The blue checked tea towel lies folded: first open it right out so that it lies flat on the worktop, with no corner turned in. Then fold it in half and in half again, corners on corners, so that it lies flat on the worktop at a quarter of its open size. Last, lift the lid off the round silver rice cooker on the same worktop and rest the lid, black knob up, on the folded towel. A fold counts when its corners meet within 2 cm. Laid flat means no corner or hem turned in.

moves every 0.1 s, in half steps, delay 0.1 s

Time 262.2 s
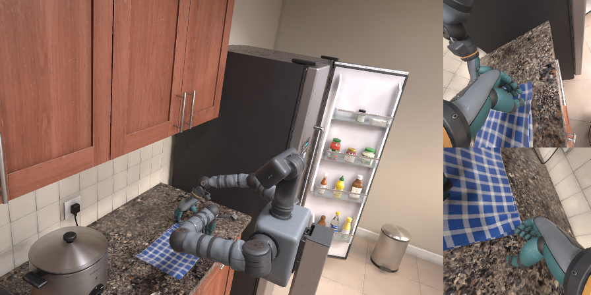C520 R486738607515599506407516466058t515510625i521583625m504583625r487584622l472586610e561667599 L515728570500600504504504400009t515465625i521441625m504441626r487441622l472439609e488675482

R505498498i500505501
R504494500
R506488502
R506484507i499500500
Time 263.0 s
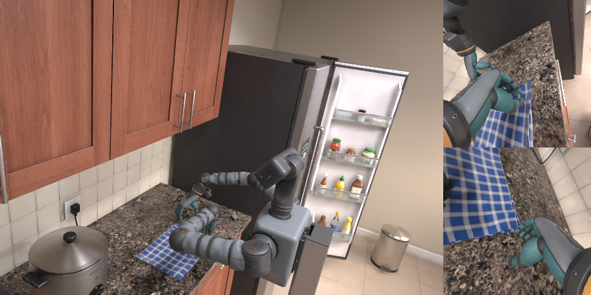C520 R487734610516599506408517466058t515510625i521585625m504583625r487584622l472586610e562665600 L515728571500600504504504400009t515465625i521441625m504441626r487441622l472439609e488675482

R499474519i500499500
R501484509
R502494501
R502498496
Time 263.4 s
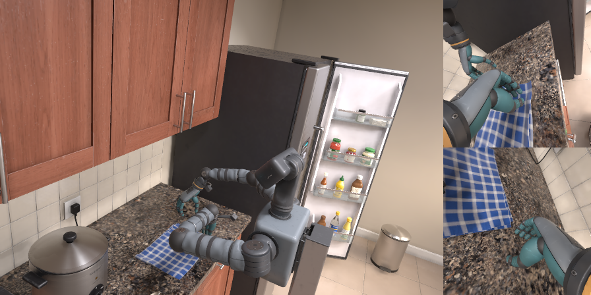C520 R487729615516599506408517466058t515510625i521583625m504583625r487584622l472586610e561663599 L515728571500600504504504400009t515465625i521441625m504441626r487441622l472439609e488675482

hold
hold
hold
R497502486500514504500t500505500i500495500m500495500r500495500l500496500
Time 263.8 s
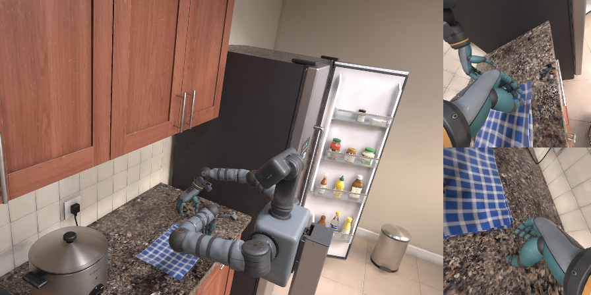C520 R487729615516598506408517466058t515510625i521583625m504583625r487584622l472586610e561663599 L515728571500600504504504400009t515465625i521441625m504441626r487441622l472439609e488675482

R489506474500528511500
R486508470499534513500t500500499i500499500m500499500
R486508470499534513500t500508499i500496499m500498499l500498499
R486508470499534513500t500501500i500499500m500499500l500500499e504486500
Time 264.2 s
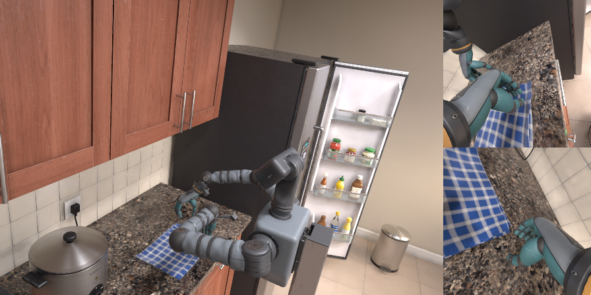C520 R483731609509600503401509488050t515514624i521579625m504579625r487579622l472581609e565662601 L515728571500600504504504400009t515465625i521441625m504441626r487441622l472439609e488675482

R486508470497534512500t500506500i500497500m500498500l500499500e496482498 Le500492504
R487508473498532510500t500498500i500501500m500500501 L502498496
R491508475498526510500i500501500
R493508475500516506500e494506498
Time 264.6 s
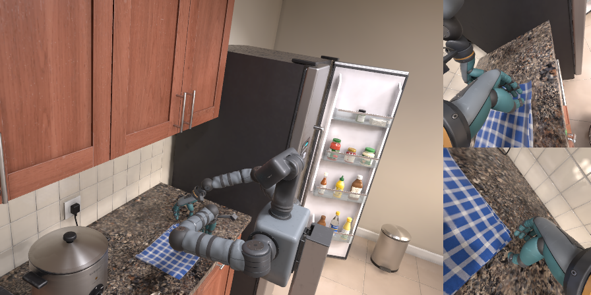C520 R480733604501600500401501511046t515517624i521578625m504578626r487579622l472580609e565657601 L515728570500600504504504400009t515465625i521441625m504441626r487441622l472439609e488674483

R496510479499506502500m500500499
R498512484
R499510487
R500506489
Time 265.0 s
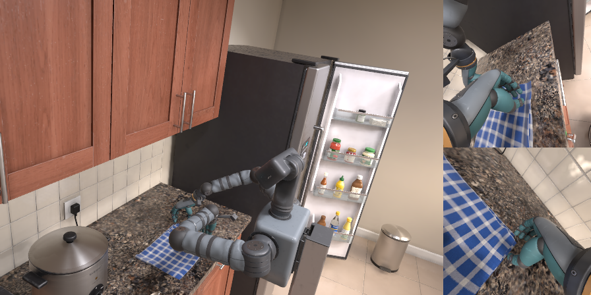C520 R479736601500600500401500513048t515516624i521578625m504578625r487579622l472580609e564659600 L515728570500600504504504400009t515465625i521441625m504441626r487441622l472439609e488674483

hold
hold
hold
R502504496501500498500 L482486471500498500500
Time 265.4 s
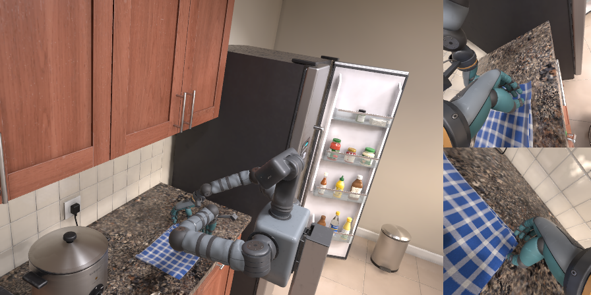C520 R479736601500600500401500513048t515516624i521578625m504578625r487579622l472580609e564659600 L515728570500600504504504400009t515465625i521441625m504441626r487441622l472439609e488674483

R500510496 L462474445502496501500
R498510495499500497500 L453468435502496501500
R500508496499500497500 L454470433500496500500
R502508496501500498500 L454474433500494500500
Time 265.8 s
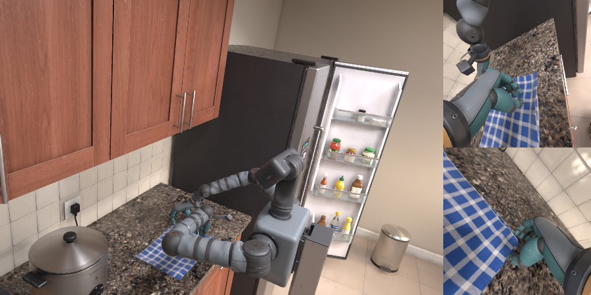C520 R478738600502600499401502513048t515516624i521578625m504578625r487579622l472580609e562660600 L506723560499600505507505400008t515465625i521441625m504441626r487441622l472439609e484672472

R503506497 L452478432502494501500
R503506497 L451480430503494499500e492482416
R503506497 L450480427503492499500
L448482426502490501500
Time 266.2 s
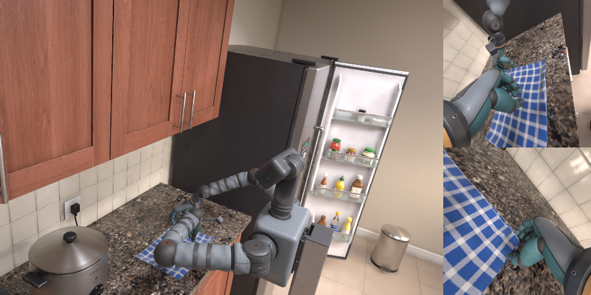C520 R478740600502600500401502513048t515515624i521578625m504578625r487579622l472580609e562661599 L494717543499600507513507401008t515465625i521441625m504441626r487441622l472439609e481667450

Rt500500501 L453486431502492501500
L472490458502496501500
Ri500500501
hold
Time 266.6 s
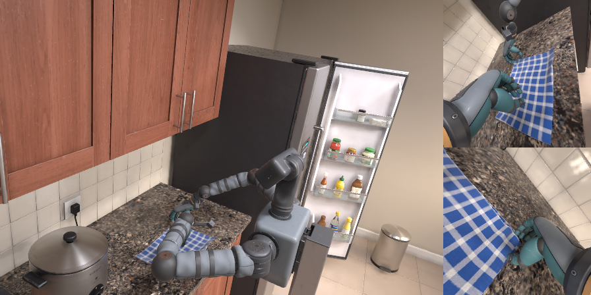C520 R478739600502600500401502513047t515515625i521578625m504578625r487579622l472580609e561661599 L487715534498600509516509402008t515465625i521441625m504441626r487441622l472439609e482666439

hold
Ri500501500
hold
R505506498501504498500 L501500498
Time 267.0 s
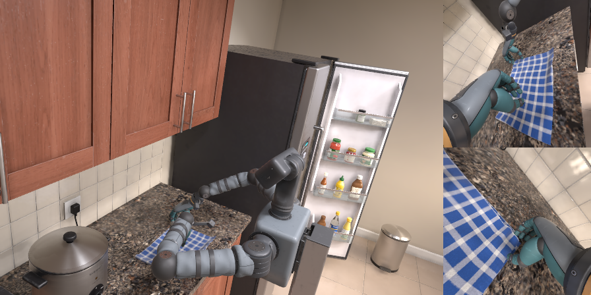C520 R478739600502600500401502513047t515515625i521577626m504578625r487579622l472580609e561661599 L487715534498600509516509402008t515465625i521441625m504441626r487441622l472439609e482666440

R504506500500510500500t500501499
R506506502500516500500i500502500
R506506502501520498500
R505506504501524498500
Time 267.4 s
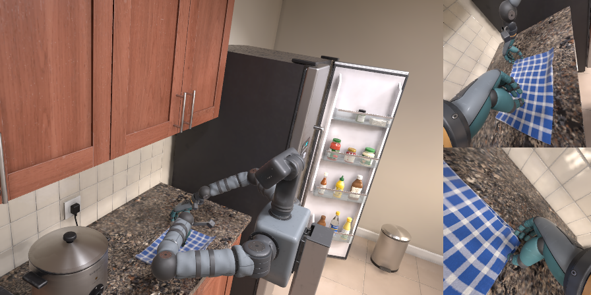C520 R478739601502600499403502523047t515516624i521578625m504578625r487579622l472580609e561660599 L487715534498600509516509402008t515465625i521441625m504441626r487441622l472439609e482666440

R507506505501524498500
R508504506501524498500
R508504506501522498500
R507506505500516500500
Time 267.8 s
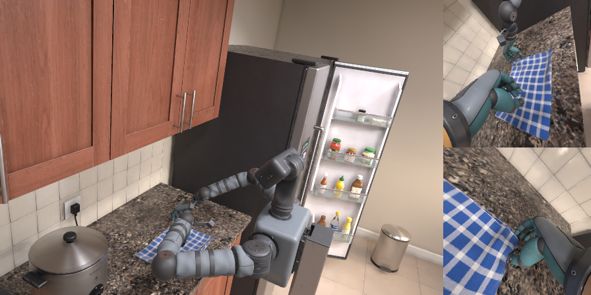C520 R479739602502600499408502540047t515516624i521578625m504578625r487579622l472580609e561660599 L487715534498600508516509402008t515465625i521441625m504441626r487441622l472439609e482666440

Rt500500501
R506504500499504497500
Rt501499501
hold
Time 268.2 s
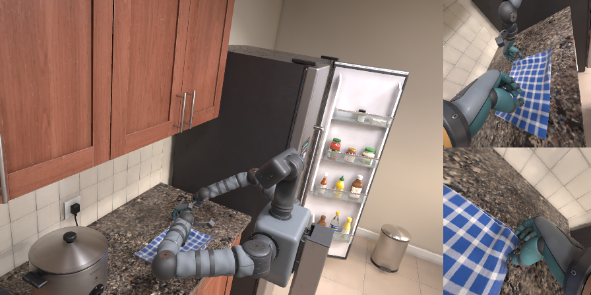C520 R479739602502600498410502543047t515517625i521578625m504578625r487579622l472580609e560660599 L487715534498600509516509402008t515465625i521441625m504441626r487441622l472439609e482666440

hold
L470514509500502500500
L439530522498506499500
L426536528498508499500
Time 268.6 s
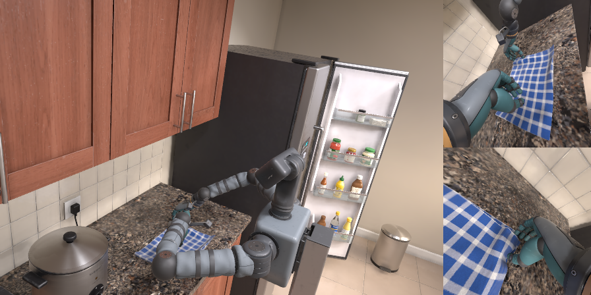C520 R479739602502600498410502543047t515516625i521579625m504578625r487579622l472580609e560660599 L482717536499600508515508401008t515465625i521441625m504441626r487441622l472439609e482667440

Ri499500500 L426534526497508501500
Rt500498499 L428534526497508501500
L428534526499508502500
L427536524497506501500
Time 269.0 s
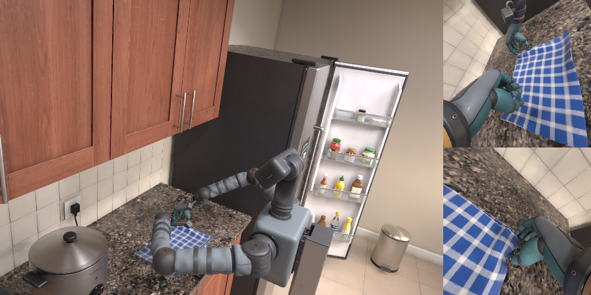C520 R479739602502600498410502543048t515515624i521578625m504578625r487579622l472580609e560660599 L466725542500600506509506401008t515465625i521441625m504441626r487441622l472439609e481671449

L432534524497506501500
L454534516499506502500
Rt501500501i500501501 L478534506
L492528499
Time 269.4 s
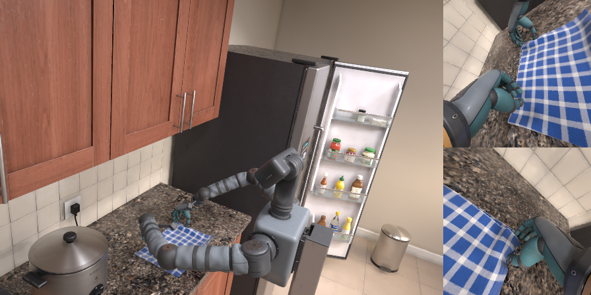C520 R478739602502600498410502543048t515514624i521578625m504578625r487579622l472580609e561660599 L453734547500600504504504400008t515465625i521441625m504441626r487441622l472439609e483678463

Rt501501501 L499522497
L499518497
Ri500501500 L501514498
L503508499
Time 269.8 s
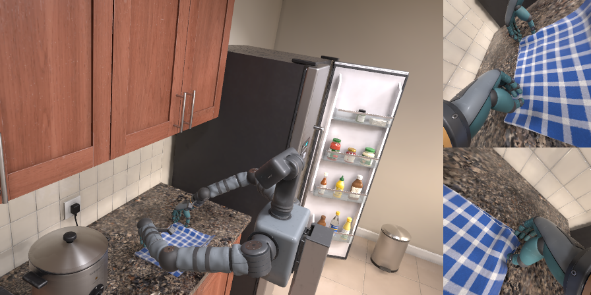C520 R479739602502600498410502543048t515515625i521578626m504578625r487579622l472580609e561660599 L453739547500600505504505400008t515465625i521441625m504441626r487441622l472439609e484680464

L502504496
Rt500500499 L500504494e498494504
Ri500501499 L500504489e497496501
L497504486
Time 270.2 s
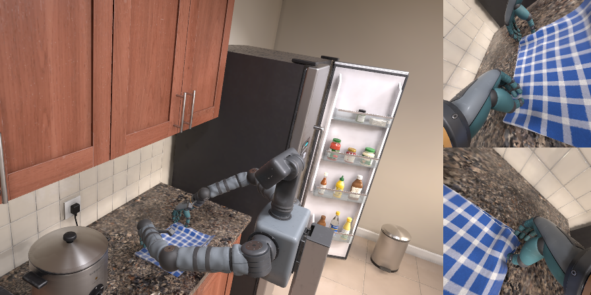C520 R479739602502600498410502543048t515516624i521578626m504578625r487579622l472580609e561661599 L452739547500600505504505400008t515464625i521441625m504441626r487441622l472439609e484680464

L495504485t499501500
L496504483m500500499
L496504483
L496502483
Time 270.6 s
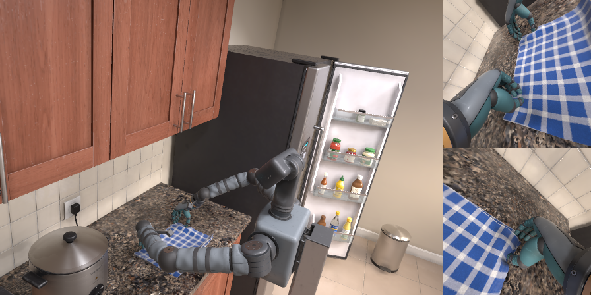C520 R479740603502600498410502543048t515515624i521578625m504578625r487579622l472580609e561661599 L451739544500600505504505400007t516463624i521441625m504441625r487441622l472439609e483680462

Rt500500501i500500501 L498502484t499503500m500501500
Lt499504500
Rt499500501 L501502492
Lt499504501
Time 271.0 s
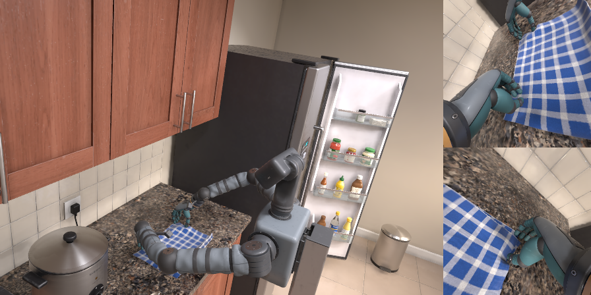C520 R479739603502600498410502543048t515515625i521578625m504578625r487579622l472580609e561661599 L451739543500600505504505400008t515464624i521441625m504441625r487441622l472439609e483680461

hold
hold
R507504499506500507500 Lt499502501
R510502498511498520500t499500499 Lm501501501
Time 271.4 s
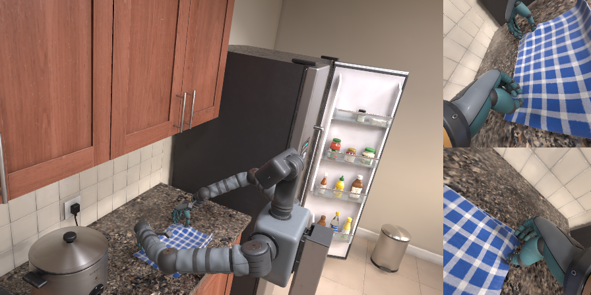C520 R479739603500600500410500543048t515515625i521578626m504578625r487579622l472580609e561661599 L451739543500600505504505400008t515465624i521441625m504441625r487441622l472439609e483680461

R509500495510498522500
R503502497506498516500t499501499e511512505 L502502496
R497502501505498509500
R495504502 Lt500502501m499499500
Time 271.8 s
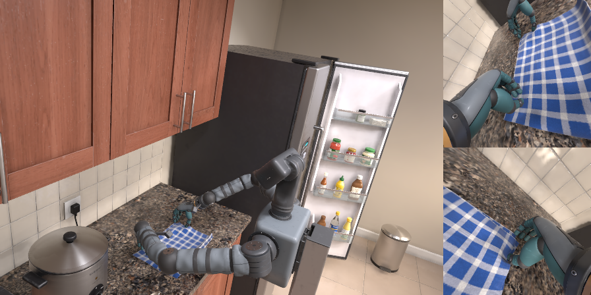C520 R479738603488599506410487541048t515515624i521578626m504578625r487579622l472580609e566663601 L451739543499600505504505400008t515465624i521441625m505443625r487441622l472439609e483680461

R493504501
R494504500t500501501
R496504498
R500504500t501502501
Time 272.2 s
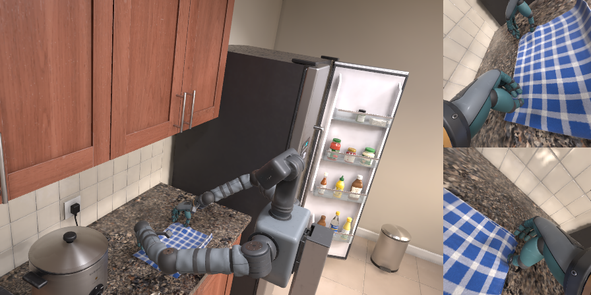C520 R477738603488599506410486541049t513514624i521578626m504578625r487579622l472580609e564663600 L451739543500600505504505400008t515465625i521441625m504442625r487441622l472439609e483680461

R502502501 Lt500502500
R502500501t502503500 Lm500499500
R502494501t502503500
R502488501
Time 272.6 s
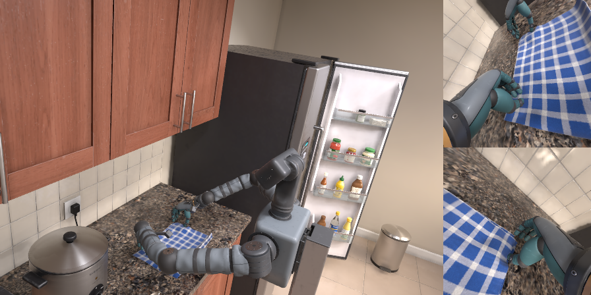C520 R477738603488599506410487541048t514516625i521578626m504578625r487579622l472580609e564662600 L451739543500600505504505400008t515465624i521441625m504442625r487441622l472439609e483680461

R503482499t501501500 Lm500498501
R503480499t500499500 Lt499501500
R506484502499490497500
R511488511498476495500
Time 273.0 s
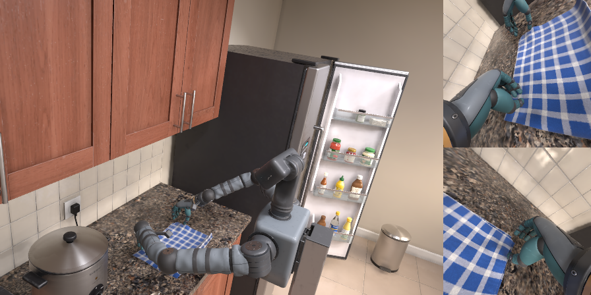C520 R477735604488599505408487538047t515517625i521578626m504578625r487579622l472580609e566660601 L451739543500600505504505400009t515465624i521441625m504442625r487441622l472439609e483680461

R513490516499470493500e502486501
R512490518500468494500e502492501
R511490515500468496500e504502502 Lm500498501
R512490514500470496500e501514503
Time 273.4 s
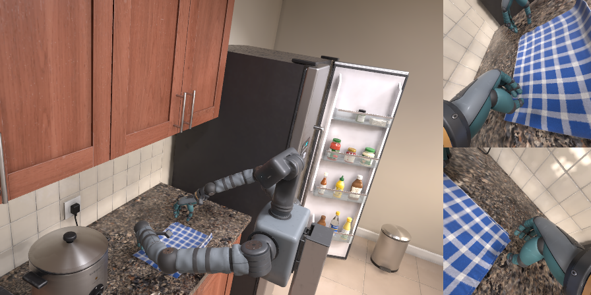C520 R480733608492600502402491519047t515516625i521578626m504578625r487579622l472580609e568657601 L451739543500600505504505400009t515465624i521441625m504442625r487441622l472439609e483680461

R512492512500470494500
R512490514499468493500 Lt500501501
R510492508498472495500
R506496500501484498500
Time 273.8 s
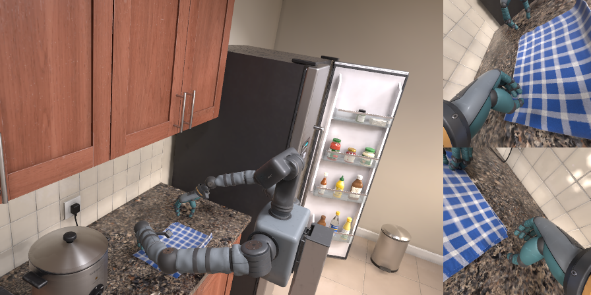C520 R482731612496600499400496495047t515516625i521578626m504578625r487579622l472580609e570662602 L451739543500600505505505400009t515465625i521441625m504442625r487441622l472439609e483680461

hold
Lt499501500
R502498496500500500500 Lm500498501
hold
hold
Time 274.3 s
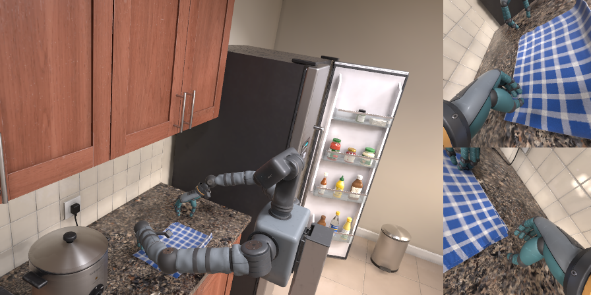C520 R482731612496600500400496492047t515516625i521578626m504578625r487579622l472580609e570663602 L451739543500600505505505400008t515465625i521441625m504441625r487441622l472439609e483680461

L502498496
L502492494
L502486494
L504482495t501500500
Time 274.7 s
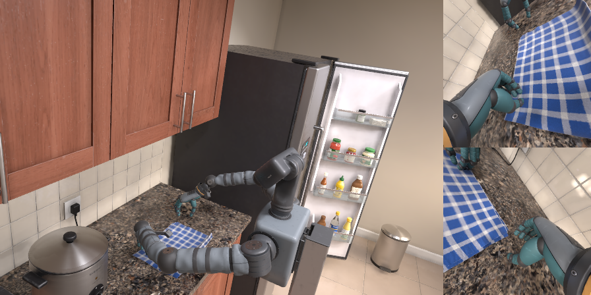C520 R482731612496600500400496492047t515516625i521578626m504578625r487579622l472580609e570663602 L450738543500600504504504400010t514466625i521441625m504440626r487441622l472439609e483679460

L508470490m500501499
L511460485
L510454482
L511458483t500499500m500501500
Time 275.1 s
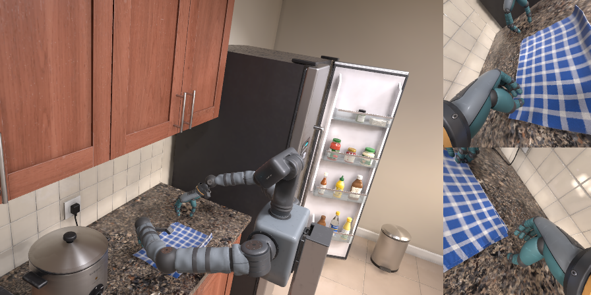C520 R482731612496600500400496492047t515516625i521578626m504578625r487579622l472580609e570663602 L452731541499600505504505400009t515466625i521441625m504441625r487441622l472439609e482675456

L507474488
hold
L503498497
hold
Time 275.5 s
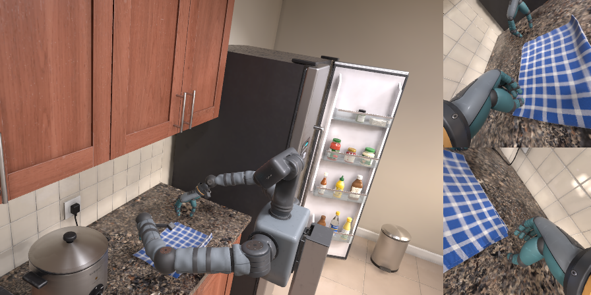C520 R482731612496600500400496492047t515516625i521578626m504578625r487579622l472580609e570663602 L452727539500600505505505400008t515465625i521441625m504442625r487441622l472439609e482674454

R502498496
hold
hold
R488502488501508509500t500502500i500499500r500497500l500497500
R473504482501516518500t500508499i500495499m500499500
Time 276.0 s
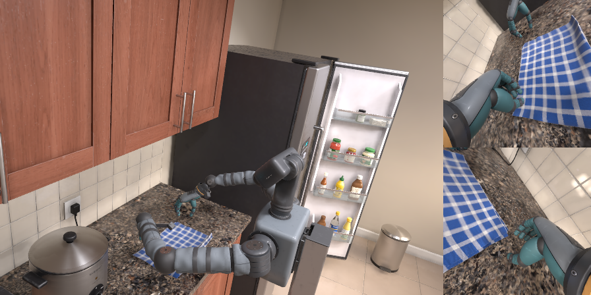C520 R481731611494600500400494495047t515516625i521578626m504578625r487578622l472580609e570663602 L453727539500600504504504400008t515465625i521441625m504442625r487441622l472439609e482674454

R469506481500518520500t500502500i500497500l500499500
R469504481500516522500t500505499i500496499m500498500l500499500
R473506482501514518500t500498500i500501500m500498500
R481506483501512513500i500501500
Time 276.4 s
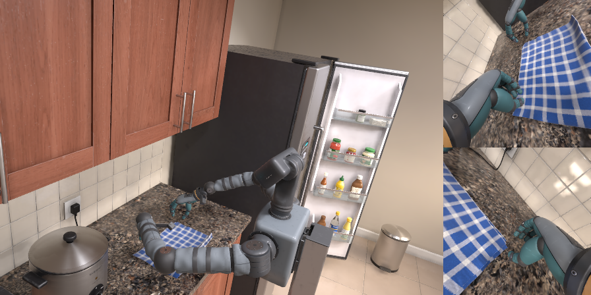C520 R473733609479598502402479507039t516522624i521574625m504576625r487576622l473578609e567661601 L453727539500600504504504400008t515465625i521441625m504442625r487441622l472439609e482674454

R491508481499506508500
R499510487
R503512493
R503510493
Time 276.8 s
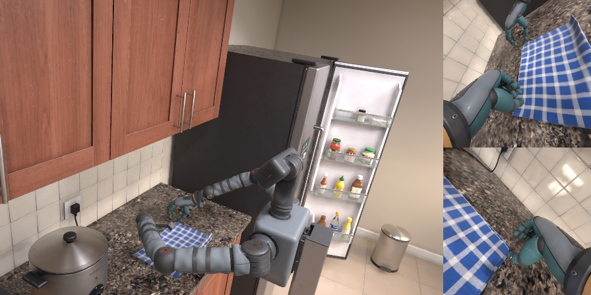C520 R471735607476597502403476509041t515519624i521575625m504575625r487576622l473577609e565661601 L453727539500600505504505400008t515465625i521441625m504442625r487441622l472439609e482674454

R503512493
R502512494e499520497
R502510494e496522498
R504510495e493512497
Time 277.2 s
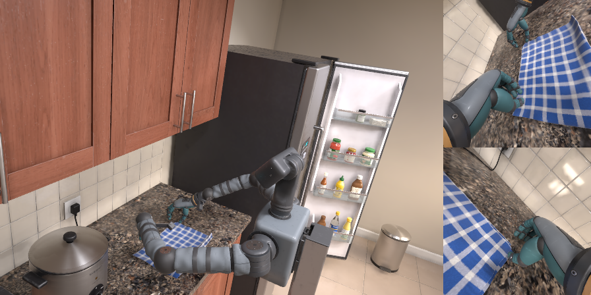C520 R471737606476597502403476509041t515519624i521575625m504575625r487576622l473577609e565664601 L453727539500600505504505400008t515465625i521441625m504442625r487441622l472439609e482673454

R504506495t499499500e493506497
Re493504497
R504506495
Rt499498500
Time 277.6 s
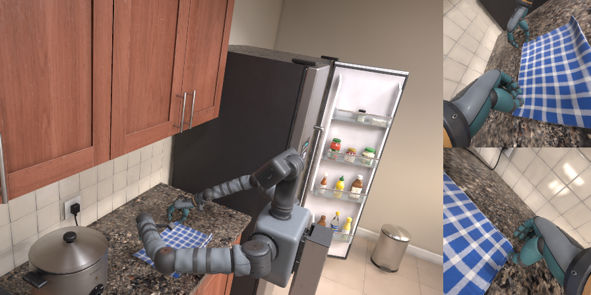C520 R471738606476597502403476509041t515520624i521575625m504575625r487576622l473577609e565665601 L453727539500600505504505400008t515465625i521441625m504442625r487441622l472439609e482674454

Rt500497501
R503506497
R502506496
R497506497
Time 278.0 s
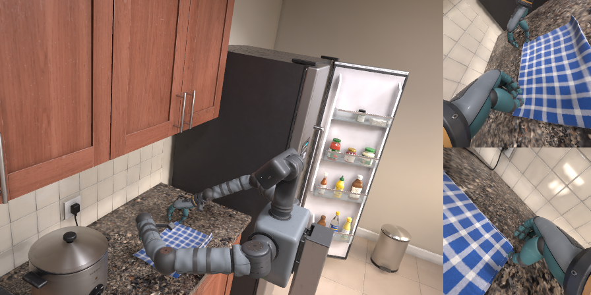C520 R471738606476597502403476509041t515519624i521575625m504575625r487576622l473577609e565665600 L453727539500600505504505400008t515465625i521441625m504442625r487441622l472439609e482674454

R494506498t500497500
R494508498e492514494 L501500498
R495508496t500499500e495518496
R497508497e495516496
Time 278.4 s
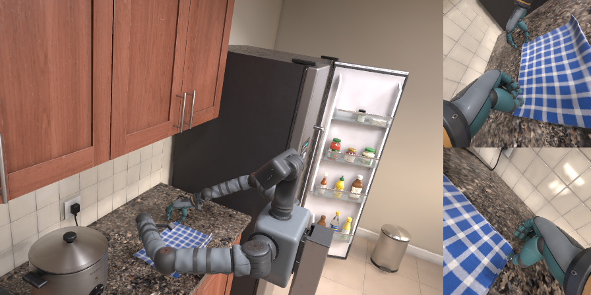C520 R469737606476597502403476510044t515516624i521575625m504575625r487576622l473577609e563666600 L453727539500600505504505400008t515465625i521441625m504442625r487441622l472439609e482674454

R494508498t500501500e492514494
R494508498e492514494
Rt501502500
Rt501502501
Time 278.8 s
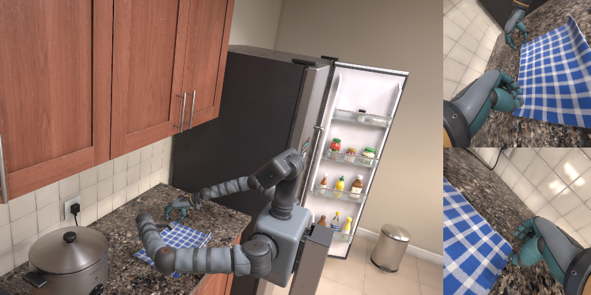C520 R468738607476597502403476510044t515517624i521575625m504575625r487576622l473577609e563668599 L453727539500600505504505400008t515465625i521441625m504442625r487441622l472439609e482674454

hold
hold
R504500495t501501500
R504494495
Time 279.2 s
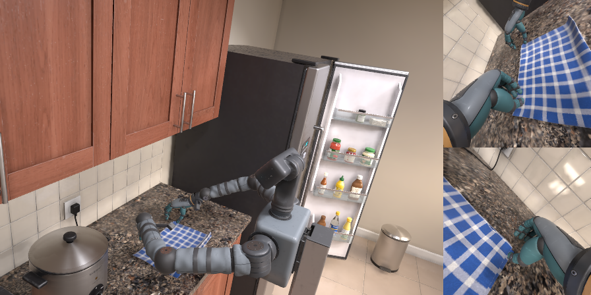C520 R468737607477597502403476509042t515519625i521575625m504575625r487576622l473577609e563668600 L453727539500600505504505400008t515465625i521441625m504442625r487441622l472439609e482674454

R503488497
R505484498
R513482505500498496500
R520482515501496487500t499499499
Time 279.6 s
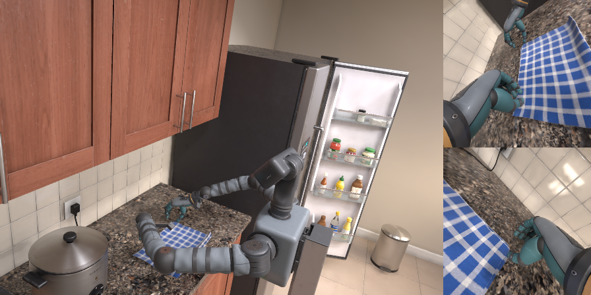C520 R468735607477597502403477509041t516519625i521575625m504575625r487576622l473577609e564667600 L453727539500600505504505400008t515465625i521441625m504442625r487441622l472439609e482674454

R522480520500494485500
R524482521500492485500t499500500
R525484519500492485500
R523484518499494487500
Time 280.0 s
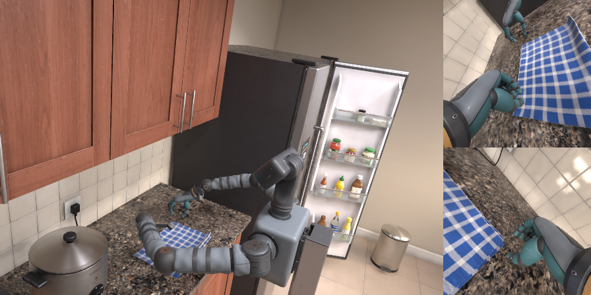C520 R473732612488599501401488504042t515518624i521575625m504575625r487576622l473577609e566666601 L453727539500600505504505400008t515465625i521441625m504442625r487441622l472439609e482674454

R515488511
hold
R502498496501500498500
hold
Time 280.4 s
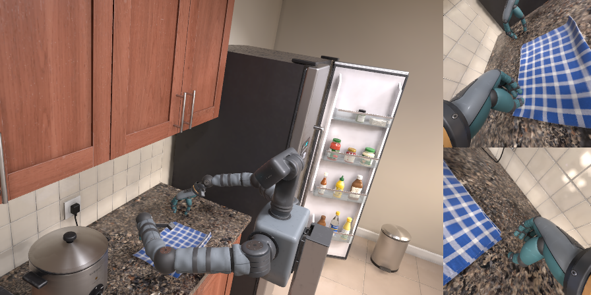C520 R476730615493600500400493503042t515519625i521575625m504575625r487576622l473577609e566666601 L453727539500600504504505400008t515465625i521441625m504442625r487441622l472439609e482674454

R502498496
R503498497t500497500i500503500m500503501r500503500l500503500 L506498500t500503500i500498500m500498500r500497500l500497500
R509500493502494496500t500492500i500507500m500508501r500507500l500508500 L535492515503496499500t500508500i500492500m500492500r500492500l500492500
R515500489501486492500i500507500m500507500 L568486530506492500500t500513500i500487500m500487500r501490500l500488500
